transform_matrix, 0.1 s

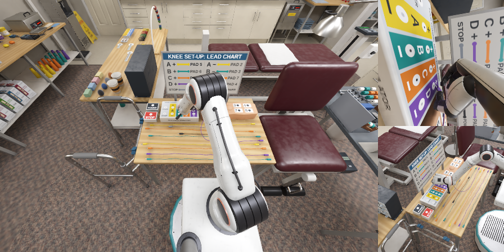R 789 93 73, 32 -61 -72, 92 38 9, 7, tips 24 46 155, 25 87 157, 9 62 106, -14 57 94, -30 55 84. Base. Head 0 54. Camera 15 157 864, 58 0 -81, 0 -100 0
matrix: -0.217 0.922 0.322 0.789 0.693 0.377 -0.614 0.093 -0.688 0.090 -0.720 0.073; gripper: 0.007; thumb: 0.024 0.046 0.155; index: 0.025 0.087 0.157; middle: 0.009 0.062 0.106; ring: -0.014 0.057 0.094; little: -0.030 0.055 0.084
base: 0.000 0.000 0.000
head: 0.001 0.951

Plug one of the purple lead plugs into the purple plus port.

matrix: -0.217 0.921 0.323 0.790 0.693 0.378 -0.613 0.088 -0.687 0.091 -0.721 0.067; index: 0.024 0.088 0.156; middle: 0.009 0.062 0.105; little: -0.029 0.055 0.084
